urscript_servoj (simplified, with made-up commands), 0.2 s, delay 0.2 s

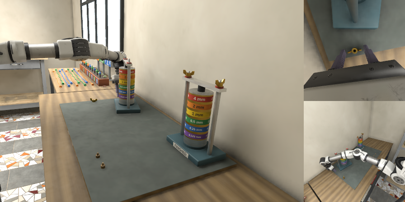R joints -12 95 -109 52 -87 91 -42, 803 335 897, 8 -29 -95, -97 -26 0, 55. Torso joints 675. Base. Camera 698 -916 1264, 21 93 -30, 98 -20 5
servoj([-0.2026, 1.6543, -1.9031, 0.9140, -1.5120, 1.5888, -0.7366])
rq_move(128)
set_torso([0.675])
set_base([0.000, 0.000, 0.0000])

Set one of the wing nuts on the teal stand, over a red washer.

servoj([-0.2058, 1.6435, -1.9076, 0.9072, -1.5163, 1.5800, -0.7375])
rq_move(220)
